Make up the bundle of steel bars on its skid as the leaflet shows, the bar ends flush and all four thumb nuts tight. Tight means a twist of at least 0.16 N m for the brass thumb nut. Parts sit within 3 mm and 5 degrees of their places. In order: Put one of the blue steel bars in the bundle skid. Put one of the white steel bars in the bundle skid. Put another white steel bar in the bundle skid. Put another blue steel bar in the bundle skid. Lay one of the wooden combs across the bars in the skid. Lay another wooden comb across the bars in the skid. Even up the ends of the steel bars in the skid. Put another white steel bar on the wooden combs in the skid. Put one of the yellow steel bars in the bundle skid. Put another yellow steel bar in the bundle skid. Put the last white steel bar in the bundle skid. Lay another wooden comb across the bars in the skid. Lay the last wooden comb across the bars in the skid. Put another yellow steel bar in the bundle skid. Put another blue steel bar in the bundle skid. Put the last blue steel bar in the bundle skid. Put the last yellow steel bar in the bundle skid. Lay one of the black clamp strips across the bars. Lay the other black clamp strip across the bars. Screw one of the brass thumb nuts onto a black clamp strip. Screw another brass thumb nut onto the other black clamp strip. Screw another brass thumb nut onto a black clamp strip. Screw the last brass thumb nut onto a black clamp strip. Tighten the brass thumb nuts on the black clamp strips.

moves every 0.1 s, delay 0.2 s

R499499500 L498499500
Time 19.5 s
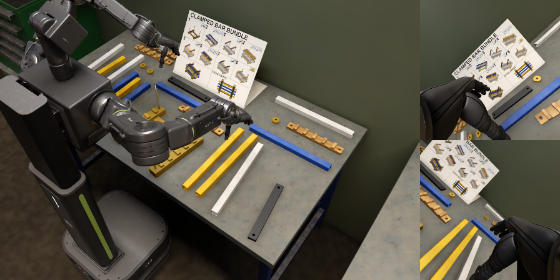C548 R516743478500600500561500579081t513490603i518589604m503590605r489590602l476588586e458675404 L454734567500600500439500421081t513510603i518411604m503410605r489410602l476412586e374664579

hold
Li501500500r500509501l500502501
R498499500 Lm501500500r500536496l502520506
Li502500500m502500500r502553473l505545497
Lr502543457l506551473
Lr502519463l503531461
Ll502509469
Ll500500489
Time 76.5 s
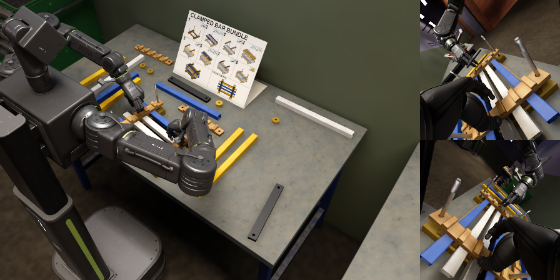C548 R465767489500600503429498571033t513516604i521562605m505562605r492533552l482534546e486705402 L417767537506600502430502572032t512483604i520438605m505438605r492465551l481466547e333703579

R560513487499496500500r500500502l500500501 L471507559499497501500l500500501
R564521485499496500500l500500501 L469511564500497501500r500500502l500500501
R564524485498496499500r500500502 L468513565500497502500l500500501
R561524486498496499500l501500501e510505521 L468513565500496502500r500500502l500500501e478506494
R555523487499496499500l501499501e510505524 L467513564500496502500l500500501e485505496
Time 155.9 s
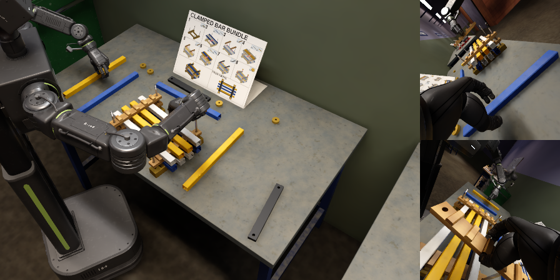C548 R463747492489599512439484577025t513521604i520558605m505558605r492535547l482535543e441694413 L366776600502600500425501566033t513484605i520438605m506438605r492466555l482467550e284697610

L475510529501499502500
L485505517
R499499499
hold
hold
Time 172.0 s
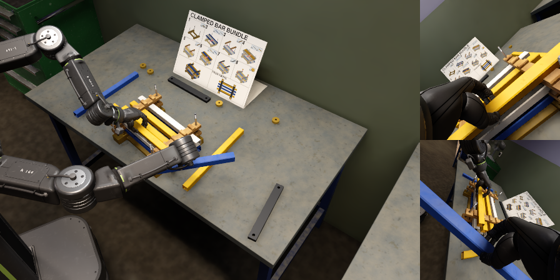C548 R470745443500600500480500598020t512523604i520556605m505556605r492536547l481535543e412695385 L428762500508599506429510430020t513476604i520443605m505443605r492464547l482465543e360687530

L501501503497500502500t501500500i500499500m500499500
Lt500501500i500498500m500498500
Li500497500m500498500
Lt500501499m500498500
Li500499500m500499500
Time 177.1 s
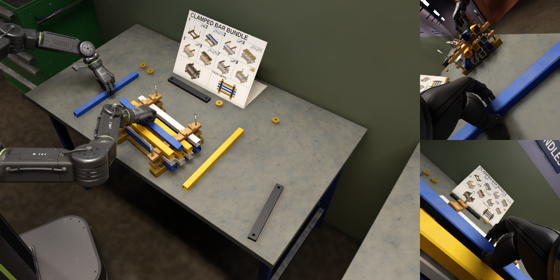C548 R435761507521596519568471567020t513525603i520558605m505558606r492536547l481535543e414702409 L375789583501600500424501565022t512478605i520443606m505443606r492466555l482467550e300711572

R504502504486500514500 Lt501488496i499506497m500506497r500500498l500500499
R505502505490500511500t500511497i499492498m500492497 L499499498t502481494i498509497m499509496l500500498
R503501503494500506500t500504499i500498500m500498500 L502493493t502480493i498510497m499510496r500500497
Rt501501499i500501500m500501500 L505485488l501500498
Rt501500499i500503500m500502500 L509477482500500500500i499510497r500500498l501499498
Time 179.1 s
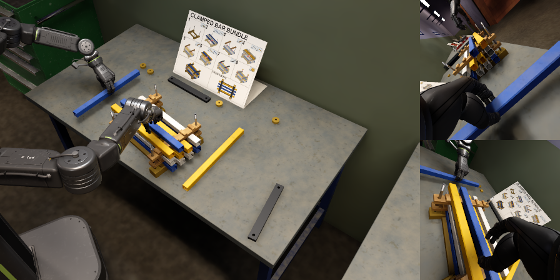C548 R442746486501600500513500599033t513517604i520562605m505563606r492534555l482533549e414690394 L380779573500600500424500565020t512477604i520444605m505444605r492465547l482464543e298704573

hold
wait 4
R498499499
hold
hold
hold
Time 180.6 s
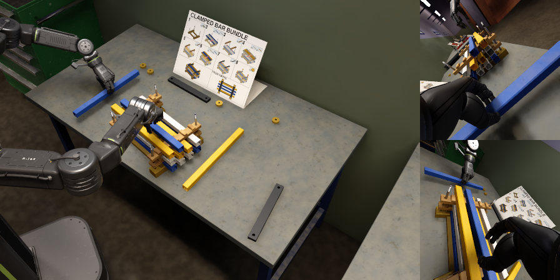C548 R444745486501600500507500600033t513517604i520562605m505563606r492534555l482533550e420690393 L379779573501600500423501563020t512477604i520444605m505444605r492465547l482464543e299704569

B522450539
B524445544
B526441547
B527439548
B528439549
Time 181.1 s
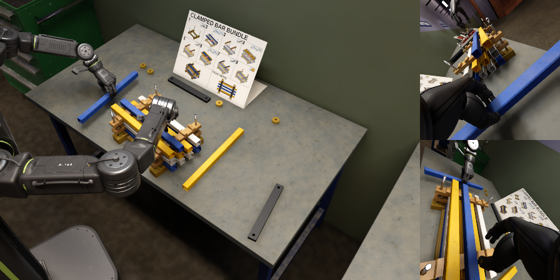C548 R459746488500600500493500600033t513517604i520562605m505563606r492534555l482533550e450690394 L383779566500600500415500552020t513477604i520444605m505444605r492465547l482464543e304705550

B527440548
Lt501481494m500510496r500499500 B525443545
B522448541
B520455536
B516462530
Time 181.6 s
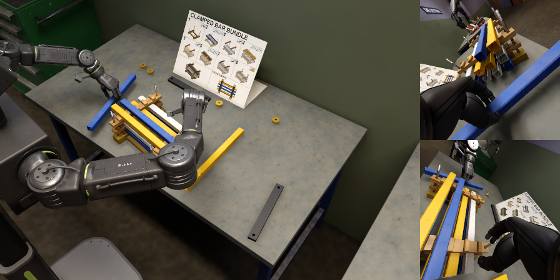C548 R478746495500600500476500597033t513517604i520562605m505563606r492534555l482533550e484690400 L389779558500600500407500536020t512477604i520444605m505444605r492464547l482464543e313704529

B512471523
B508481515
B504491507
hold
hold
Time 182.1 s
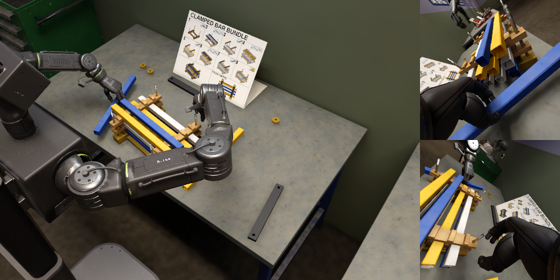C548 R486746500500600500467500594033t513517604i520562605m505563606r492534555l482533550e498690405 L392779555500600500404500528020t512477604i520444605m505444605r492464547l482464543e318704521

hold
hold
hold
R504508494500495500500 L501485498
R507517490500490500500 L500470498
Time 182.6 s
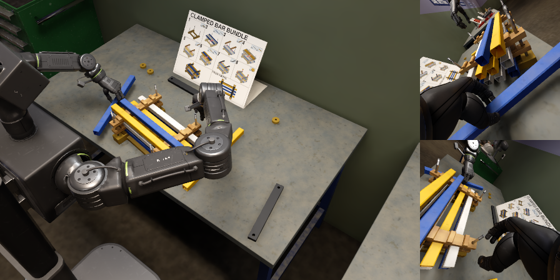C548 R485746500500600500467500594033t513517604i520562605m505563606r492534555l482533550e498690405 L392779555500600500404500528020t512477604i520444605m505444605r492464547l482464543e318704521

R513529484500483500500 L499450499
R518538480501477500500 L501437498
R521546476501473500500 L505429495500497500500e490473499
R522549475500472501500 L511427490500494500500
R520550478500474500500 L518435485500489500500
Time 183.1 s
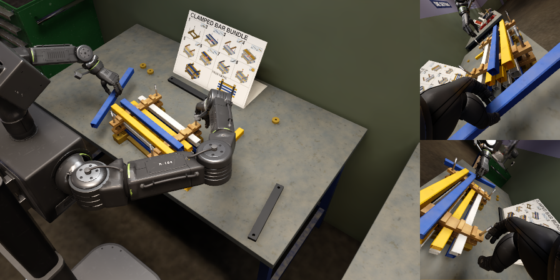C548 R490757495500600500447500585033t513517604i520562605m505563606r492534555l482533550e498700404 L392762555501600500404500527020t512477604i520444605m505444605r492464547l482464543e313697520

R516548481500478500500 L525447479500485500500
R511541486501485500500e490521515 L533467473500481499500
R506532491501491500500 L540483468500477499500
R503519496 L546497463501473498500
R501509497500498499500 L549503460502471496500
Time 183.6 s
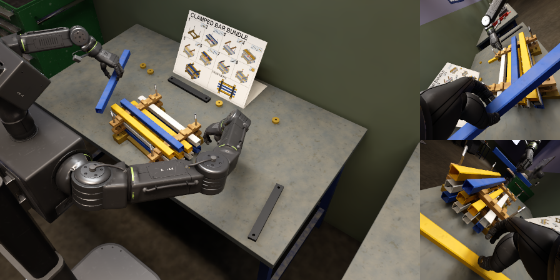C548 R498777487499600500423499563033t513517604i520562605m505563606r492534555l482533550e494712408 L402740547500600501400500507020t512477604i520445605m505444605r492464547l482464543e312689520

L551506458503470494500e536493511
L551507457503471493500e546497512
L550510458504471492500
L549514459505471490500t503481494
L545523463506473488500
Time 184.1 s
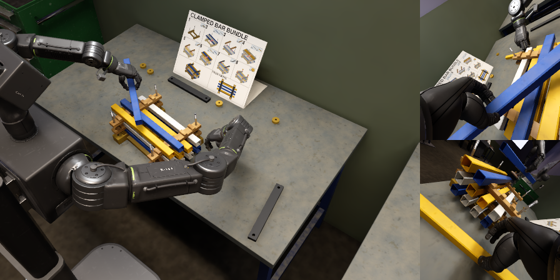C548 R498781487500600500421500561033t513517604i520562605m505563606r492534555l482533550e494713409 L423742530504600505407506464020t512477604i520445605m505444605r492464547l482464543e328687524

L540530467505476488500
L531531473504482490500
L522525480503487492500
L512515488502492495500
hold
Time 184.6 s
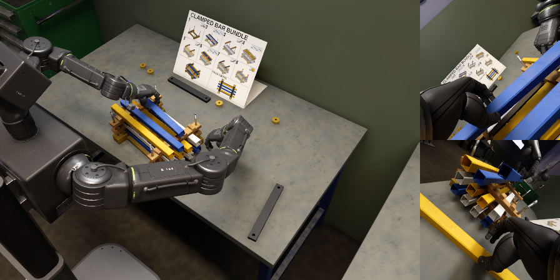C548 R499781487500600500421500561033t513517604i520562605m505563606r492534555l482533550e494713409 L442754516515598515427521435020t513477604i520445605m505445605r492464547l482464543e351700525

hold
hold
hold
hold
hold
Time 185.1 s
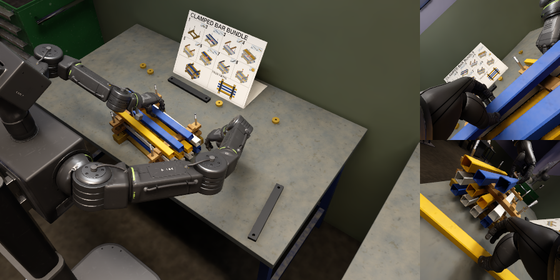C548 R499781487500600500421500561033t513517604i520562605m505563606r492534555l482533550e494713409 L444756515518597517431525432020t513477604i520445605m505445605r492464547l482464543e353702524

R498499500 L497499500
hold
L498499500
hold
hold
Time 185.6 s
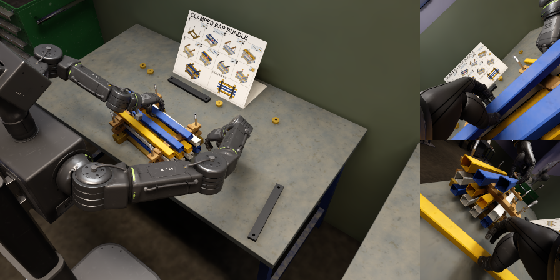C548 R498781487500600500421499561033t513517604i520562605m505563606r492534555l482533550e494713409 L443757515517597517431524432020t513477604i520445605m505445605r492464547l482464543e353702524

hold
L498503498504500497500e501503499
L497508497506501495500
L497510496506501495500
R499500500 L497509497t501480493m500509496
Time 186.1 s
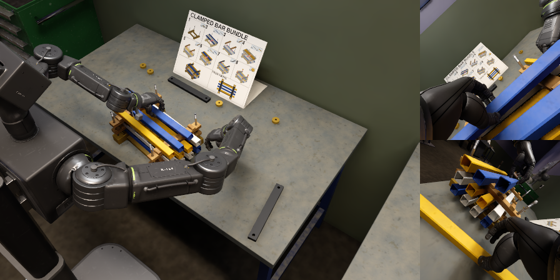C548 R498781487500600500421499561033t513517604i520562605m505563606r492534555l482533550e494713409 L444758515519596519432527432020t513477604i520445605m505445605r492464547l482464543e353703524

R498505500500501499500 L497505497
R498512499 L496502496500500500500
R498517498 L496500496498500503500
R498518499 L496501497495500506500
R498514499 L499502500489500511500
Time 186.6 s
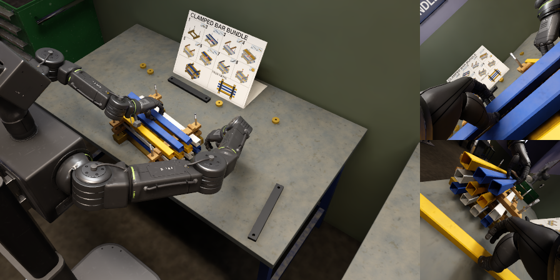C548 R498784487500600500421500562033t513517604i520562605m505563606r492534555l482533550e493715410 L443761514522595523432532434020t512476604i520444605m506444605r492464547l482464543e352706523

R498510499t500502500i500498500m500497499 L501502502485500515500t501483495i498512497m499511496e510485501
Rt500507500i500492500m500491499 L504502504486500514500
R499502499t500504500i500496500m500496500 L505502505489500510500t501487496i499510497m499509497
Rt500505499m500498499 Lt500495499i500503499m500503499
Rt501511497i499496498m500496498r500500498l500500498 L501500502497500502500t500499500i500499500m500499500
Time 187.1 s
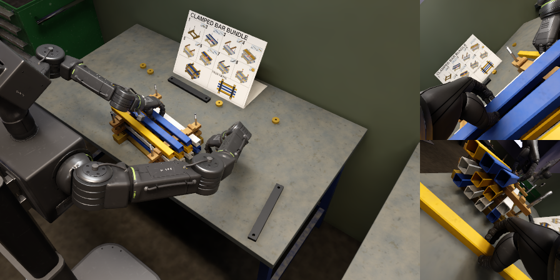C548 R498789487500600500421500562024t513521604i520558605m505557605r492534555l482533550e491718411 L443762514505600507429508430020t512476604i519444606m506444606r492464547l482464543e356701524

Rt502518495i499492498m500492497l501500498 Lt500500499i500497500m501497500
Rr500500498 Lt501500499i500497500m500497500
Ri499492498m500492497r500500498l501501498 Lt501501499i500497500m500497500
Rm500492498r500500498 Li500497500
Rr500500498l500500498 Lt500501500
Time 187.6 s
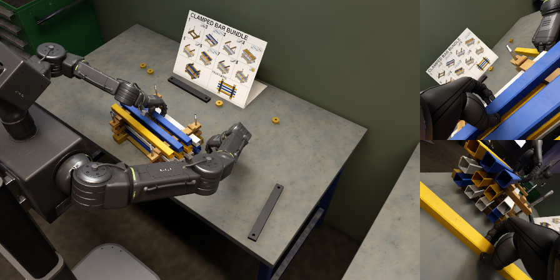C548 R498789487500600500421500562020t513523604i520556605m505556604r492534553l483533548e491718412 L444763515502600503428503430026t512479604i520441605m506441606r492464547l482464543e357701524

Rt502517495r500500498l500500498 Lm500499500
hold
R499497499r500500498l500500498 L499498500t500499500
R498486499 L495491502500499500500t500500501i500501500r500500501l500501503
R498470500m499492497r500501498l500501499 L489483506t500504501i500498500m500497500r500502505l501502504
R496448502500503500500 L477480513500497500500t500506500i500497500m499496500r500501504l500501503e477485505
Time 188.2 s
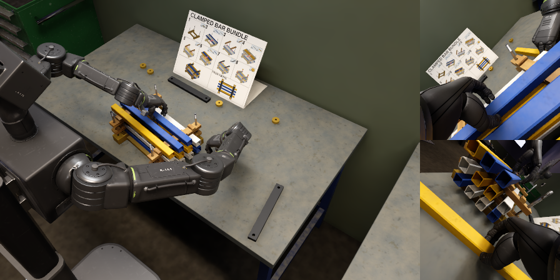C548 R498789487500600500421500562020t513524604i520556605m506556605r492534549l482533544e492717411 L444762515502600503429503430029t513481604i520439605m506439606r492464547l482465543e356700524

R493431503500506500500e516465487 L466483521500496500500l500501504
R488422506500510500500e515460485 L453488530500495500500t500502500r500502503
R484421509500514500500t501516495r499501499l500501499e512459488 L445492536499494501500i500499500r500502503l501501502
R479427514500520500500e508461492 L441494539499493501500
R474437517500524500500 L440495540499492500500r500500501l500500501
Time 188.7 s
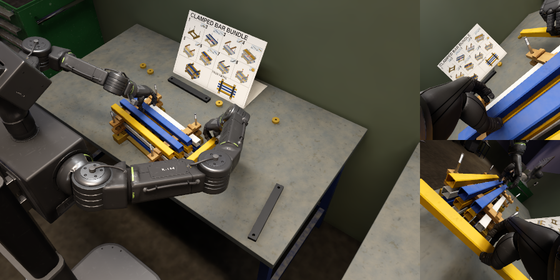C548 R495761489501600500428501570020t513524604i520556605m505556605r492535548l482535543e498703404 L429756526502600503433503426038t512486605i520436606m505435606r492467553l482467549e340695526

R471453520501528500500 L440499540499492500500r500499501l500500501
R468468521501531500500 L440504539500493501500
R467482522502532500500 L442514538500493501500r500499501e455502485
R467491522503533499500 L444523537500493501500e463504485
R467497522504532499500 L446530536499493501500e469504486
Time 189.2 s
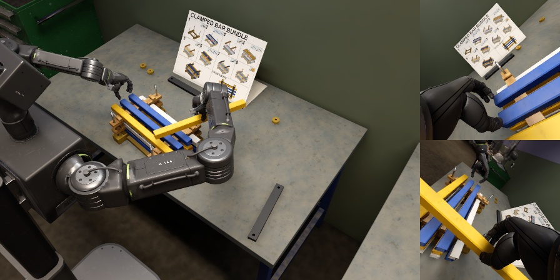C548 R485743497502600500459501591020t513524604i520556605m505556605r491536547l482535543e499691402 L405756542501600502441502419038t512486605i520435606m505435606r492466555l482467550e319694522

R467498521504532499500 L447532535500494501500
R467499521505532499500 L450532532500494500500
R468498521506532498500 L455528529500495500500
R468498522507532497500 L464523523500496500500
R468498522508532497500 L474516517500497501500
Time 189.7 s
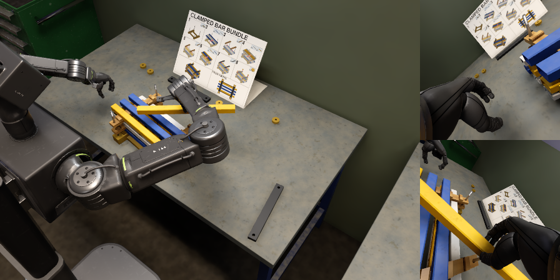C548 R469742508505600504510496599020t513524604i519556605m505556605r491536547l482535543e494682415 L381770559500600500449501414038t512486605i520435606m505435606r492466555l482467550e302697515

R468498521509532497500e473506544 L485509509
R469499520510532498500e466501547
R471501518510529498500e462493545 L498500499501499500500
R474506515510526498500e459489542
R480517511508520498500e462492535
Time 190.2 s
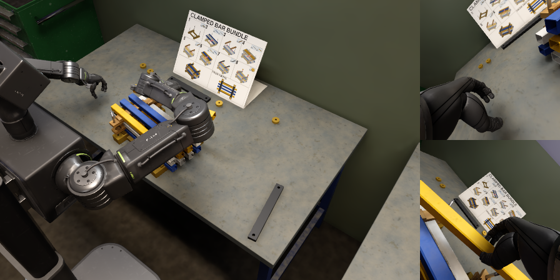C548 R456743519513598512554483582020t513524604i519556605m505556605r491536547l482535543e482683434 L374775564500600500452500412038t512486605i520435606m505435606r492466555l482467550e301698514

R487528507506514498500e468502528
R493533504503508499500
R497531501
R499520498
hold
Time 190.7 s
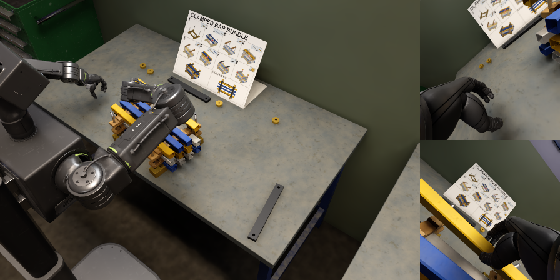C548 R450754523517597517569476568020t513524604i519556605m505556605r491536547l482535543e470684445 L374775564500600501452500412038t512486605i520435606m505435606r492466555l482467550e301698514

hold
R500498498t500516495
hold
hold
hold
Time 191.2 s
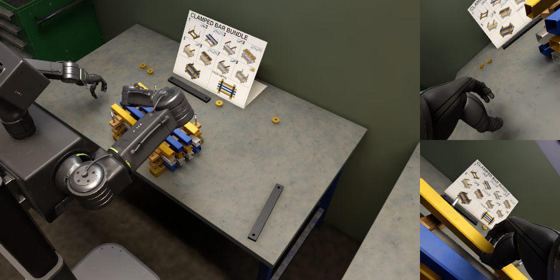C548 R450757523518597517569476568020t513524604i519556605m505556605r491536547l482535543e470686446 L374775564500600501452501412038t512486605i520435606m505435606r492466555l482467550e301698514

R501498498 L501498498
L502498497
R501498498
hold
hold
